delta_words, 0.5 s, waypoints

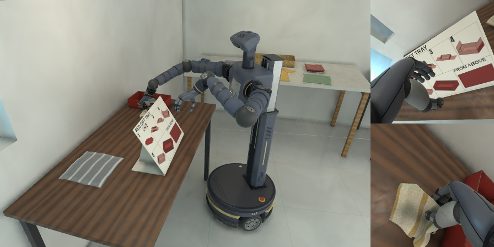R -291 874 1697, 22 97 -7, -93 23 28, 9, tips 16 38 123, 21 62 125, 3 61 125, -13 56 122, -28 57 109. L -12 648 1279, -10 99 0, 99 10 -1, 52, tips 15 -13 124, 21 -80 125, 4 -80 126, -13 -81 122, -27 -83 110. Base. Camera 1703, -1 50 87, 100 1 0

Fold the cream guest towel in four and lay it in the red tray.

R left 6 down 10 away 2 tipaway 2 tipleft 5 close 9t500508498i500493498m500497499r500500499l500500500 L right 0 tipaway 0 open 1t500500500i500500500r500500500l500500500 B500500500
